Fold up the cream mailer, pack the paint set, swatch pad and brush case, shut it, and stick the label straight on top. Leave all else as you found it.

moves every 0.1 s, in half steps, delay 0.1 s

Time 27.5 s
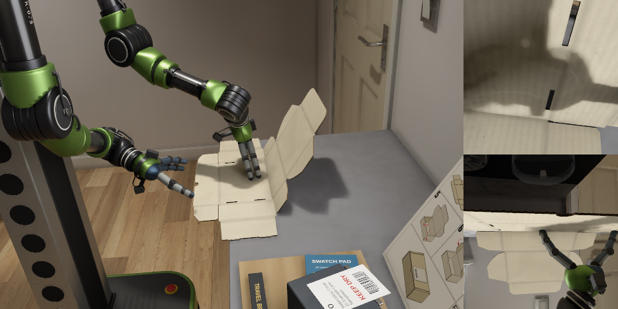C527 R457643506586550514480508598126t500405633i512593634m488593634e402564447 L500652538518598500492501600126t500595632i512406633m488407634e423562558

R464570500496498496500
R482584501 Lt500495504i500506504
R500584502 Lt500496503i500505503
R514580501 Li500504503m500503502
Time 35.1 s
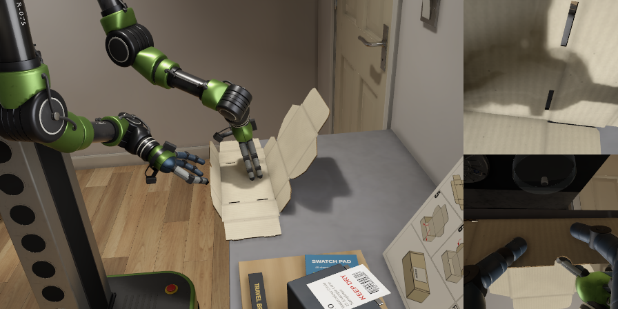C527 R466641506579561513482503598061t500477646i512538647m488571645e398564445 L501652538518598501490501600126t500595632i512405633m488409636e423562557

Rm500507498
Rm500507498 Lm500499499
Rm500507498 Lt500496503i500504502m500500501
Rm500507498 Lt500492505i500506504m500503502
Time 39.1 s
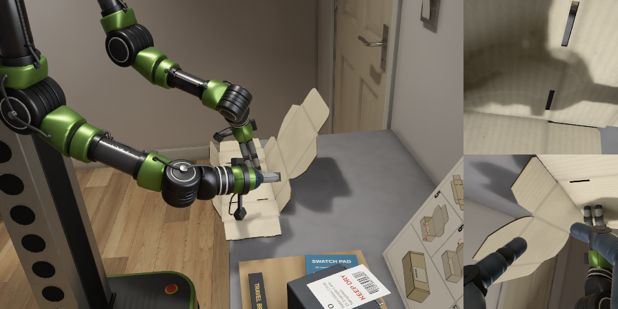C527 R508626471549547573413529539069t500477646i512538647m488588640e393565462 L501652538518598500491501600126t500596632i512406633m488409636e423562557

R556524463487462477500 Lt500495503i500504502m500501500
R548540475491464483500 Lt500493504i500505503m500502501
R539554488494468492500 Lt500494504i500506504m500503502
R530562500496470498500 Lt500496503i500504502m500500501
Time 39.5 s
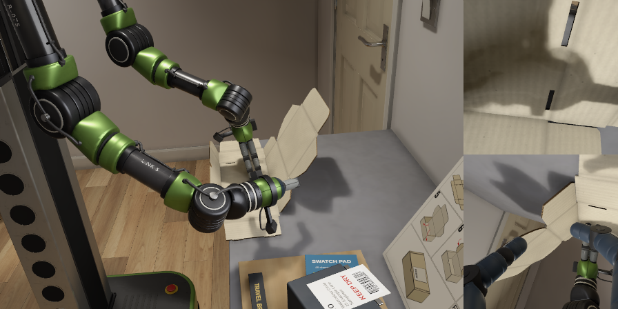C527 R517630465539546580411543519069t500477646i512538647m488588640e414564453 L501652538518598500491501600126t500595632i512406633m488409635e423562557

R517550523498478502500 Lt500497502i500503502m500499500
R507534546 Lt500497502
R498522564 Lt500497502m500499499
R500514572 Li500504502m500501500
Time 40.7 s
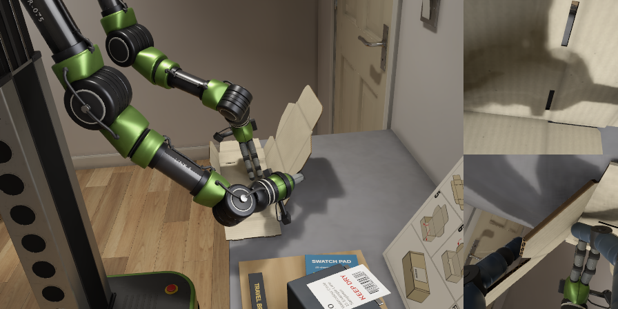C527 R519641488527547584410543505069t500477646i512538647m488588640e428561454 L501652538518598500491501600126t500595632i512406633m488409635e423562557

R457496510t500502498 Lt500495504i500504503
R460498508 Li500505503m500501501
R470498506t500501500 Li500504503
Rt500500501 Lt500493504i500505503m500502501
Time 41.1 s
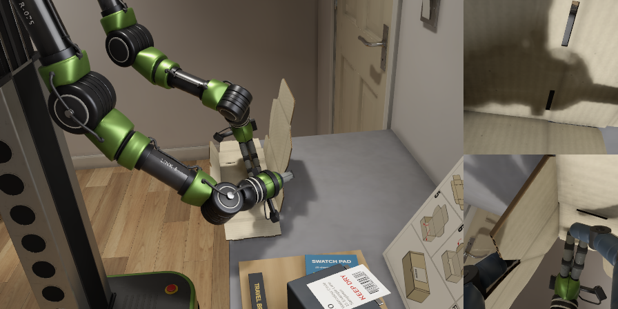C527 R513640489528547584410543506067t500478644i512537647m488588640e419564456 L501652538518598500491501600126t500596632i512406633m488409636e423562557

R492500502t500500502
Rt500500502 Li500507504m500504502
R498500502t500501501 Li500506503m500502501
Rt500503500 Lt500495503i500505503m500501500
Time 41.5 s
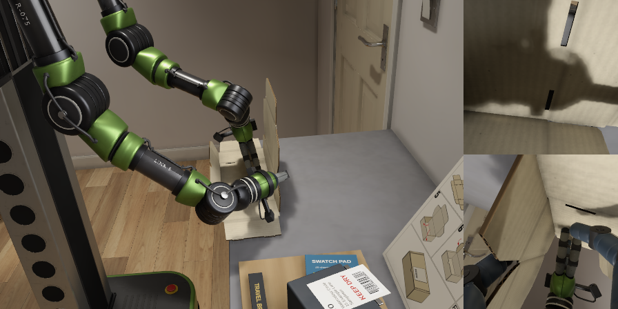C527 R511640489528547584410543506069t500476647i512537647m488588640e416564456 L501652538518598501491501600126t500595632i512406633m488410636e423562557

R498502502t500504498 Lt500497502i500503502m500499499
R494508502t500505497
R492514502t500504496 Lt500498502m500499500
R492518502t500503496 Li500504503m500501501
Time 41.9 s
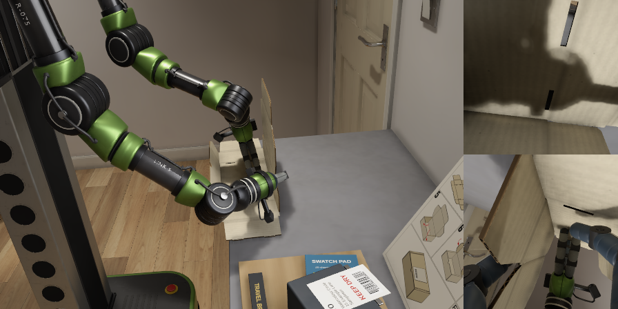C527 R510641490528547584410543506067t500479645i512537647m488588640e416564456 L501652538518598501491501600126t500595632i512405633m488409635e423562557

R496518500t500501498 Lt500497502i500504502m500500501
Rt500500501 Lt500494504i500505503m500502501
Rt500499503 Lt500491505i500507504m500504502
Rt500498504 Lt500493504i500505503m500502501
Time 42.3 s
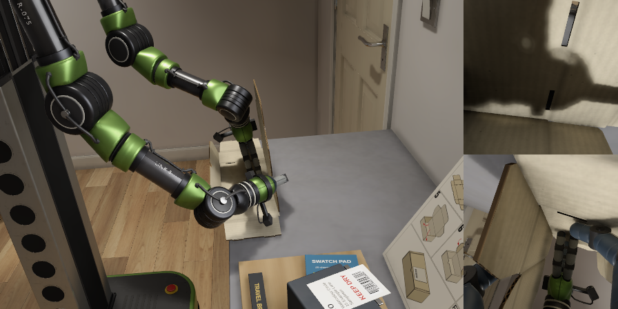C527 R510642489527547584409542506067t500478644i512537647m488587640e418564456 L501652538518598500491501600126t500595632i512406633m488409636e423562557

R500506502t500498504 Lt500495504
Rt500500503m500502499 Lt500496503i500504503m500499500
Rt500503500m500503499 Lt500497502i500504502
Rt500506497i500501500m500504498 Li500503502
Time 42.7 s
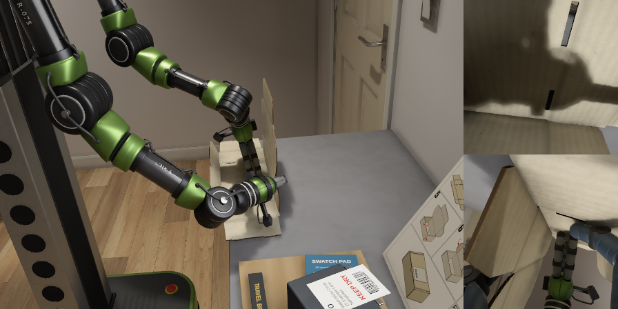C527 R510643489527547584409541506070t500475649i512537647m488587640e418564456 L501652538518598500491501600126t500596632i512405633m488409636e423562557

Lt500497502m500499499
R498506502t500502495m500501499
Rt500501494m500501498
Rm500502497 Lt500498502i500503502
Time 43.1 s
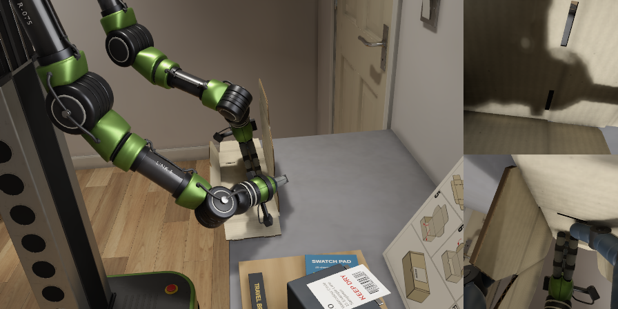C527 R510643489526547584409541506068t500478645i512537646m488587640e419564456 L501652538518598501491501600126t500595632i512405633m488409635e423562557

R498506502 Lt500497502
Rt500503502i500502501 Lt500496503i500504503m500501501
Rt500503503i500503501m500502500 Lt500493505i500506504m500503502
hold
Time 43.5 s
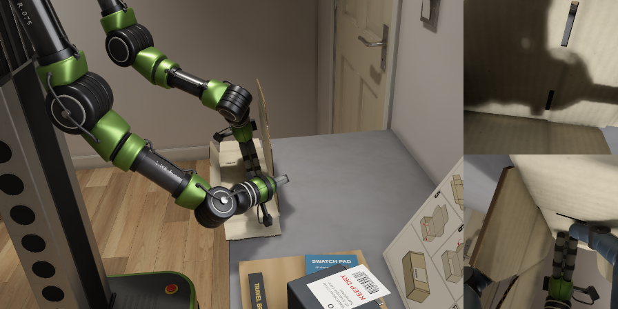C527 R510643490527547584409541506068t500477642i512537646m488587639e419564456 L501652538518598500491501600126t500596632i512405633m488408635e423562557

hold
R500496502498500498500 Lt500494504i500505503m500502501
R498492502496502496500 Lm500501501
R500498502496502494500i500501500m500501500 Li500506504m500503502
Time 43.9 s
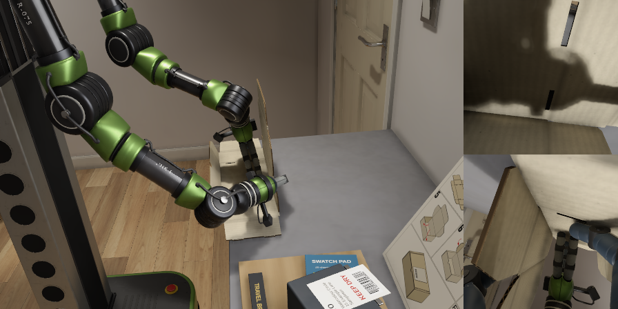C527 R510643489527547584409541506067t500478645i512537647m488588640e418564456 L501652538518598500491501600126t500595632i512405633m488409636e423562557

R500506502t500502500
R500510502t500502501m500499501 Lt500495503i500505503m500502501
Rm500497501 Lt500496503i500503502m500500499
Rt500502501m500495502 Lt500497502m500499499
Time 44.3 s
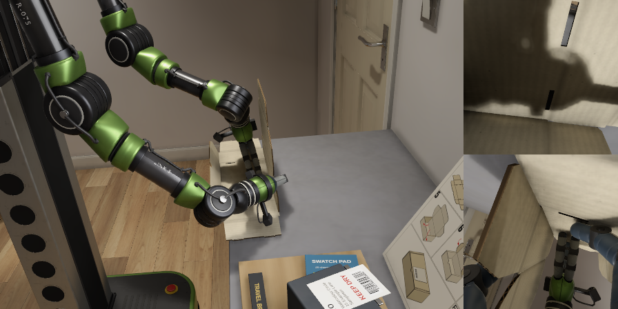C527 R510642489528547584409542507068t500479646i512538647m488589639e417564456 L501652538518598500491501600126t500595632i512405633m488409636e423562557

hold
Rm500493503 Lt500496503i500504503m500501501
Rm500493504 Lt500495503
Rm500492505 Li500505503
Lt500495504
Rm500499501 Lt500496503i500506504m500503502
Ri500502500m500499501 Lt500497502i500504502m500501500
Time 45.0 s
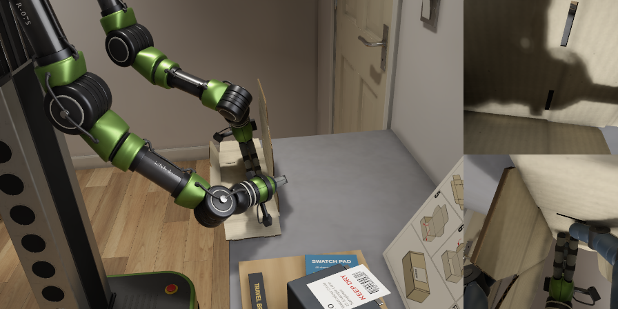C527 R510643489527548584409541507067t500478647i512537647m488588639e418564456 L501652538518598501491501600126t500595632i512405633m488409635e423562557

Ri500503500m500498502 Lt500495503
Rm500497502
Ri500503500m500496503 Li500504503m500501501
Rm500495502 Lm500500501
R500506502 Lt500497502i500503502
R500498502 Li500505503m500502501
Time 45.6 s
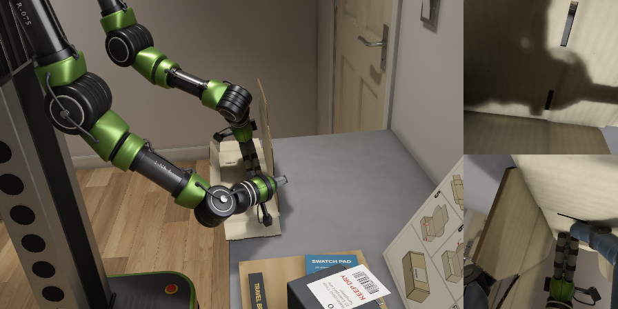C527 R510643489527547584409541507067t500479647i512538646m488589640e418564456 L501652538518598501491501600126t500595632i512405633m488409635e423562557

R502490502 Li500503502m500500499
R504496502498498494500 Lt500498502
R504504502i500499501m500501500 Lm500499500
R502508502i500498500m500503499 Lt500496503i500504503m500500501
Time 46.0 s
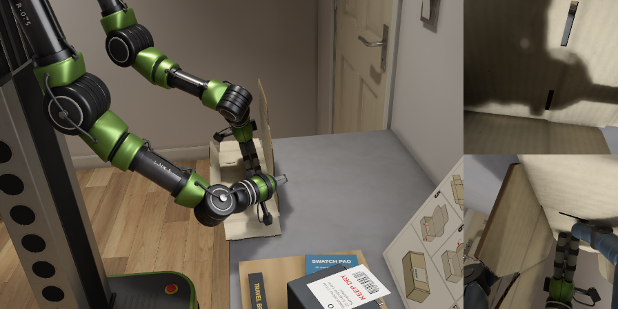C527 R510642489528548583410542506066t500479647i512540646m488585641e417564456 L501652538518598501491501600126t500596632i512405633m488409635e423562557

R500508502i500498500 Lt500492505i500506504m500503502
Rm500504498 Lt500491505i500507504m500504502
Rm500506496 Lt500491505m500504502
Rm500508495 Lt500493504m500502501
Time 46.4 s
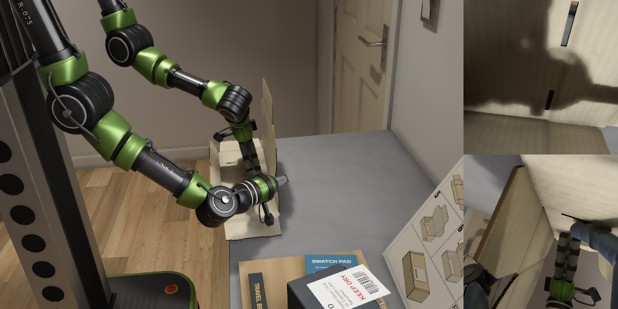C527 R511642489527547584409542506065t500479647i512538647m488586641e419563455 L501652538518598501491501600126t500595632i512405633m488409636e423562557

Rm500509494 Lt500495504i500505504m500501501
Rm500510493 Lt500496503i500505503m500500501
Lt500497502i500504502m500499500
hold
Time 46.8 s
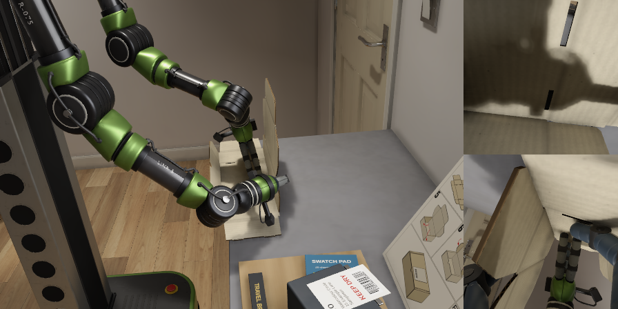C527 R511643489527547584409541506066t500479647i512538647m488587641e419563455 L501652538518598501491501600126t500595632i512405633m488409636e423562557

Lt500497502i500503502m500499499
hold
R494508502 Lt500498502
Lm500499499
hold
Lt500494504i500505503m500502501
Lt500491505i500507504m500504502
Lt500490506i500508505m500505503
Lt500492505i500507504m500503502
L494516504t500491505i500509505m500505503
R496510502 L494496506t500491506
L494474508496504500500t500490507i500510506m500506504
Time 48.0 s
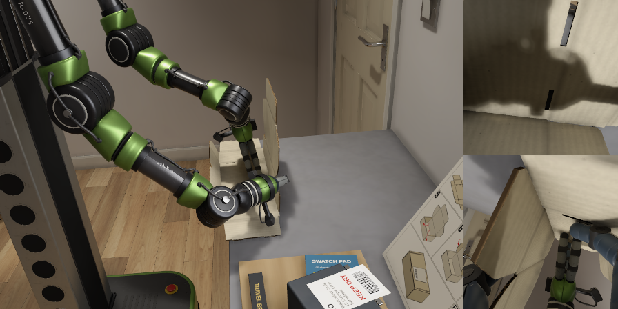C527 R511643489527547584409541507066t500479647i512537647m488587640e419563455 L501652538518598501491501600126t500594632i512406633m488410636e423562557

Rm500501500 L493462518490512497500t500490506i500510506m500506503
Ri500501500 L494458528482520493500t500490505i500509505m500506503
Ri500502501 L492464540475528489500t500491504i500508504m500507503
R492506502496500494500i500503501 L494472544473532486500t500492504i500507504m500506504
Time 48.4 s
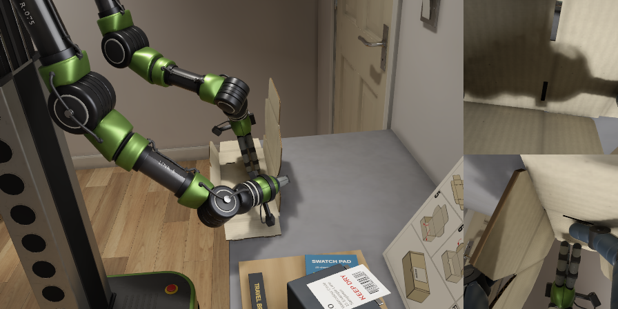C527 R511643490527547584409540506066t500479647i512537646m488587640e419564455 L500647540518598496496505600126t500584639i512416639m488417640e417563561

Ri500505501 L494480540475528489500t500502501i500501502m500500502
Ri500506501m500502499 L497486526t500496504i500505504m500504504
L497492512492510496500t500488504i500506504m500507504
Lt500491503i500509503m500510503
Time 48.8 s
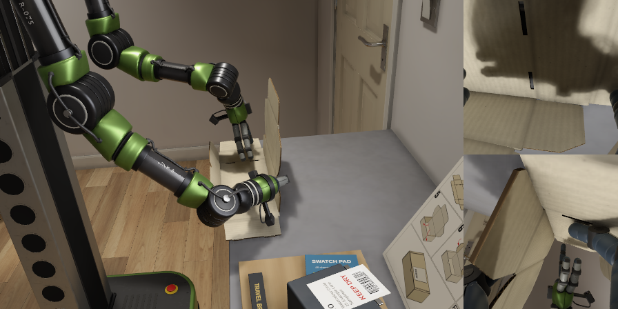C527 R511643490527548584409540506066t500479647i512536647m488587641e419564456 L499643546522595479512519598126t500580642i512421643m488420643e406565567

R494508502 Lt500490501i500509502m500510502
Lt500488500i500514501m500514501
Lt500488500i500513500m500512500
Ri500502500m500501499 Lt500489500i500512500m500511500
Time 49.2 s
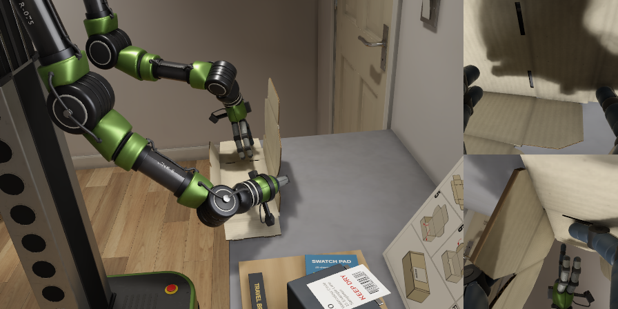C527 R511643489527548584409541506066t500479647i512537647m488587641e419564456 L499643546522595477514520597114t500565646i512433647m488434647e405565568

Ri500503499m500502498 Lt500488500i500512500m500511500
Ri500504498m500502497 Lt500488500i500512500m500512500
R494508502i500506499m500503497 Lt500489500i500512500m500512500
Ri500507500m500504498 Lt500490500i500512500m500512500
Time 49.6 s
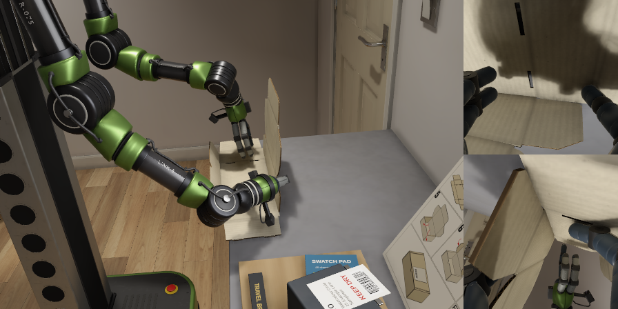C527 R511643490527548584409540506066t500479647i512537646m488587640e419564456 L499643546522595478514520597083t500549646i512450647m488449647e405565568

Ri500507501 L500494506496504498500t500495500i500505500m500505500
L499490516490512495500t500496500i500505500m500505500
L496486528482520493500t500491499i500507500m500507500
L494484538476526491500t500478496i500517498m500517498
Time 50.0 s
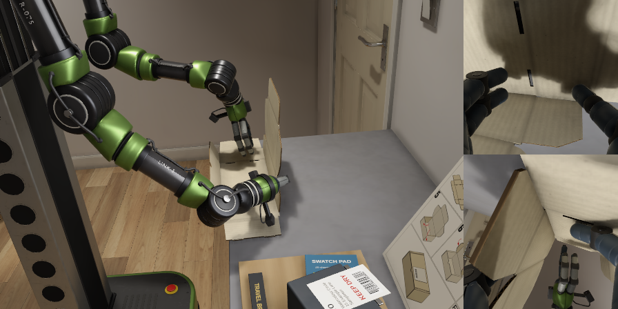C527 R511643490527547584409540507066t500479647i512538645m488588640e419564456 L499642547523594475516521596065t500541646i512459647m488459647e404565568

L496480542475530489500t500495499i500504499m500504499
L496480544473532486500t500508501i500496500m500496500
L496480544473534486500i500492501
L495480546471534486500
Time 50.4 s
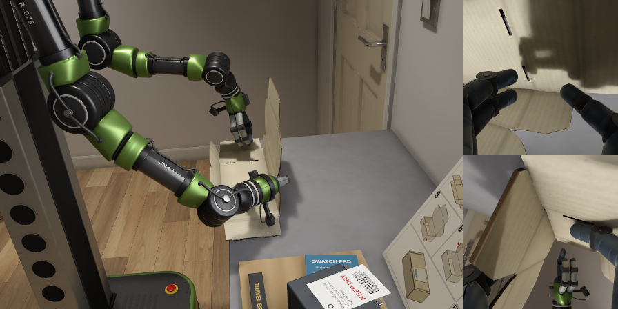C527 R511643490527548584409540507066t500479647i512538646m488587640e419564456 L499639553522589459532533589048t500532645i512467646m488467646e397565570

L495480546471532486500
L495480546473532486500
L498480544473532486500
L498480544473534486500
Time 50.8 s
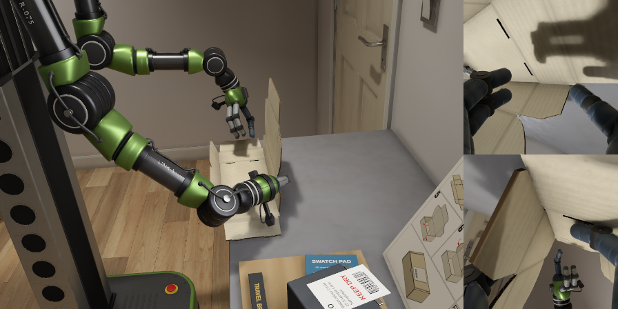C527 R511643490527548584409540507066t500479647i512538646m488587640e419563456 L498636559519579441550544575059t500539646i512462646m488462646e395565569

L514486529477528489500
L542498504
L565506480
L574512462
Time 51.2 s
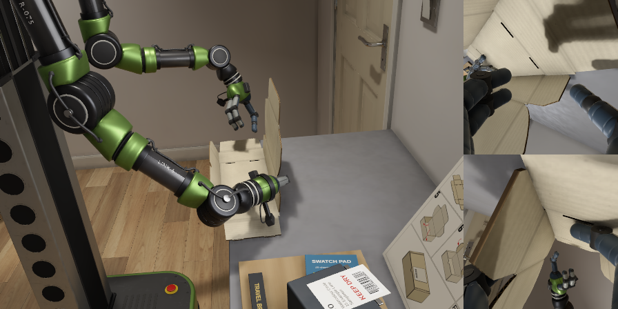C527 R511643490527548584409540507066t500479647i512538646m488588640e419563455 L500634564513569429563549560060t500539646i512462646m488462646e401565569

L561514451
Ri500500501m500500501 L537514440
Ri500500502 L516514435
Ri500500503 L502514430
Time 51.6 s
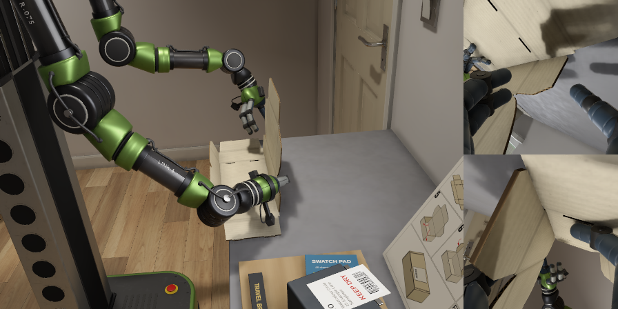C527 R511643490527548584409540507066t500479647i512538646m488587640e419564456 L510636557512569428564550558060t500539646i512462646m488462646e411565571

Ri500501503m500501498 L487512443506500492500
R494506502i500503503m500506495 L468512464515498481500
Ri500506501m500507493 L453510483524498471500
R496506502 L444510491528496466500
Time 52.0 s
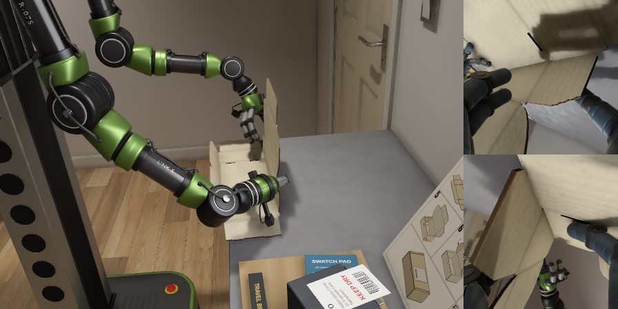C527 R511643489527548584409540506064t500479647i512535648m488586641e419564456 L509638548515570431566546560060t500539646i512462646m488462646e407565570

L445510489530494464500
L447510483530492466500
Ri500505498m500492506 L452510469528488472500
Ri500507497m500492507 L456506457525482481500t500499500
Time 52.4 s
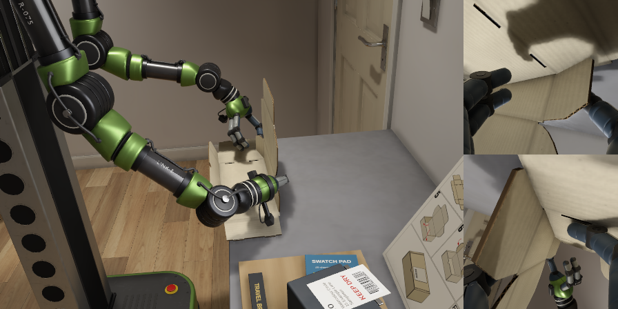C527 R511643489527548584409541506065t500480647i512535648m488588637e419564456 L501640546531577444570522568061t500540646i512462646m488462646e391565570

Ri500508496 L467500448518474495500t500498500
Ri500508497m500492506 L481494445510466507500
Ri500506500m500493505 L495490438503462516500
Ri500504503m500494504 L510490432501464522500t500497500
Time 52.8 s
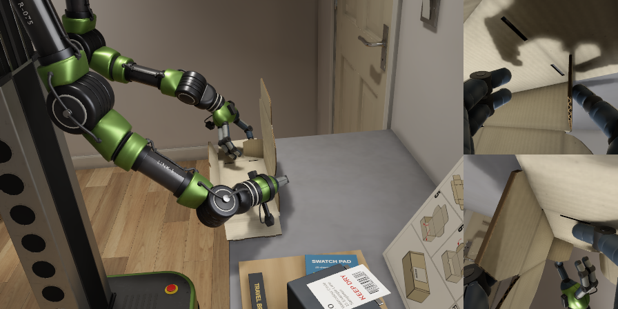C527 R511643489526548584409540506066t500480647i512539644m488587641e419564455 L496641540540580456564510576061t500541646i512462646m488462646e385564574

L522490431503470522500
Ri500493504m500508494 L530494436505478520500
Ri500491504m500508494 L535496446505484514500t500497499
Ri500491503 L538500458503488510500
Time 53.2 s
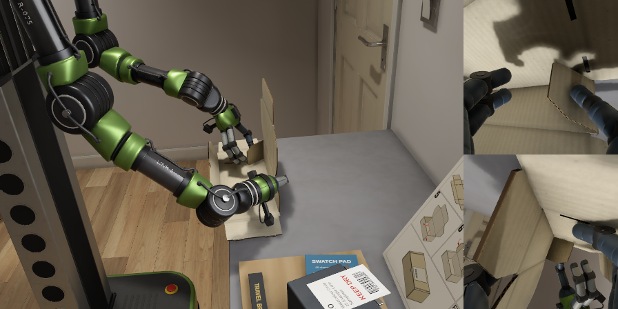C527 R511643489527548584409541506065t500479647i512539645m488583644e419564456 L498640529539586466545514588060t500540646i512462646m488462646e396565572

Ri500496502m500508494 L532502472504492506500
Ri500503500m500508493 L519500485502494502500t500499500
R492506502i500506498m500509492
R492506502
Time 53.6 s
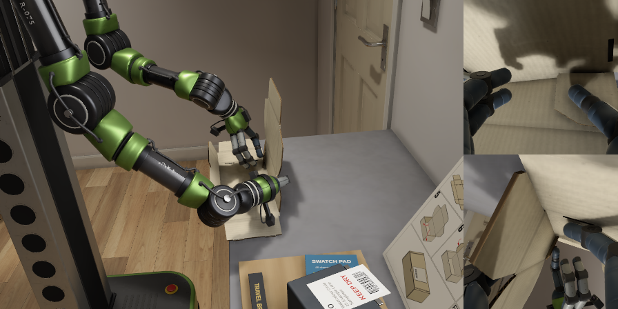C527 R511643489527548584409540506063t500479647i512532649m488586640e419564456 L503640524537588470539514591058t500537645i512462646m488462646e404565567

Ri500507498m500497503 L496482502t500501501
Ri500509498m500492506 L490454503
R494508502i500511498 L481432509498498502500
R494510502i500512500m500492506 L473426513496492506500t500501500
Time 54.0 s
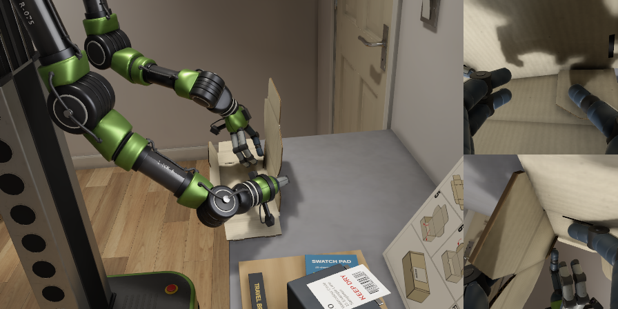C527 R511643489527547584409540507065t500479647i512536646m488586640e419564456 L503638524537588471539514591058t500538646i512462646m488462646e404565568

R496508502i500512501 L467440520491482512500t500501500
R494508502i500509502m500493505 L463466524487472517500
L460486526485466519500
R494506502 L458498528483462521500
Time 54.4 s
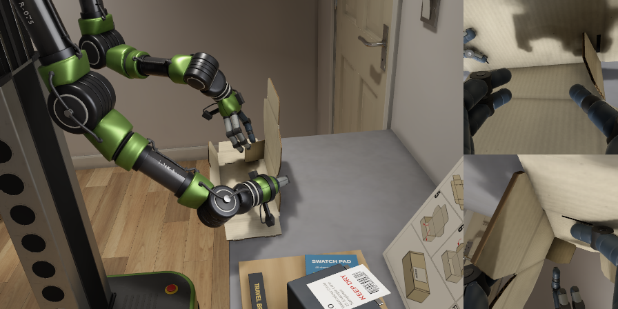C527 R511643489526548584409540506065t500479647i512538645m488585642e420563455 L498627526535589470530519593059t500539646i512462646m488462646e399565570

L458500528483462523500
L456502530483460523500
L458502530483460523500
L456504530483460523500
